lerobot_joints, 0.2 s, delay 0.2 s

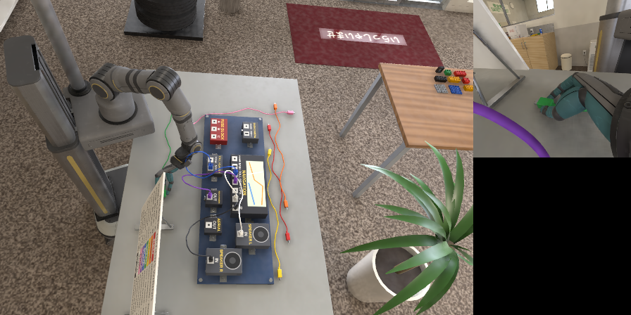R joints 48 57 1 113 111 -66 55, 130 -348 15, -28 -75 -60, -93 35 0, 6, tips 13 25 104, 13 50 105, 6 37 55. Torso joints 580. Base. Camera 72 -900 1184, 29 44 -85, 91 -39 11
{"j1.pos": 48.0, "j2.pos": 56.6, "j3.pos": 1.4, "j4.pos": 112.8, "j5.pos": 111.4, "j6.pos": -66.1, "j7.pos": 55.2, "grip.pos": 8, "thumb_x.pos": 13.1, "thumb_y.pos": 24.6, "thumb_z.pos": 104.3, "index_x.pos": 13.1, "index_y.pos": 50.2, "index_z.pos": 105.0, "middle_x.pos": 5.8, "middle_y.pos": 36.6, "middle_z.pos": 54.9, "t1.pos": 579.6, "forward.pos": 0.0, "left.pos": 0.0, "turn_left.pos": 0.0}

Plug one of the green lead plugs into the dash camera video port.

{"j1.pos": 45.7, "j2.pos": 40.2, "j3.pos": 6.5, "j4.pos": 124.8, "j5.pos": 110.1, "j6.pos": -69.2, "j7.pos": 45.5, "grip.pos": 0, "thumb_x.pos": 13.8, "thumb_y.pos": 37.2, "thumb_z.pos": 100.2, "index_x.pos": 14.7, "index_y.pos": 38.7, "index_z.pos": 100.8, "middle_x.pos": 5.8, "middle_y.pos": 37.6, "middle_z.pos": 52.6, "t1.pos": 580.1, "forward.pos": 0.0, "left.pos": 0.0, "turn_left.pos": 0.0}
